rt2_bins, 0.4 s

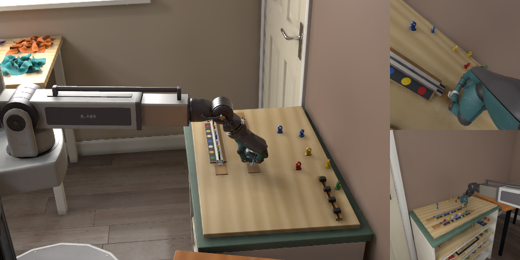R 721 -196 814, -6 2 -100, 95 -31 -6, 0, tips 17 41 103, 20 54 103, 7 33 71, -8 28 65, -17 31 56. Base. Camera 150 -1560 1793, 23 84 -50, 96 -29 -3

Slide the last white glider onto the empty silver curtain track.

0 132 141 123 131 131 128 255 128 128 128 128 128 128 128 128 128 128 128 128 128 128 128 128 128 128
